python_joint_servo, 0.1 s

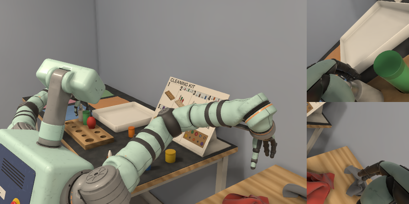R joints 125 13 84 102 -18 -138 -28, 527 -439 1033, 0 0 -100, 100 0 0, 81, tips 13 -10 103, 18 89 104, 3 90 105. L joints 64 82 -23 47 111 -80 1, 619 629 872, -1 0 -100, -100 -3 1, 54, tips 12 -6 105, 18 -72 105, 3 -72 105. Torso joints 106. Base. Camera -238 -751 1461, 68 66 -32, 70 -72 0
right.servo_j([2.189, 0.228, 1.463, 1.781, -0.311, -2.411, -0.497])
right.gripper.move(0.081)
right.move_thumb(0.013, -0.010, 0.103)
right.move_index(0.018, 0.089, 0.104)
right.move_middle(0.003, 0.090, 0.105)
left.servo_j([1.116, 1.431, -0.409, 0.812, 1.936, -1.389, 0.016])
left.gripper.move(0.054)
left.move_thumb(0.012, -0.006, 0.105)
left.move_index(0.018, -0.072, 0.105)
left.move_middle(0.003, -0.072, 0.105)
torso.move(0.106)
base.move(0.000, 0.000, 0.000)

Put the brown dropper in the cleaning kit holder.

left.servo_j([1.102, 1.401, -0.310, 0.809, 1.872, -1.441, 0.035])
left.move_index(0.018, -0.073, 0.105)
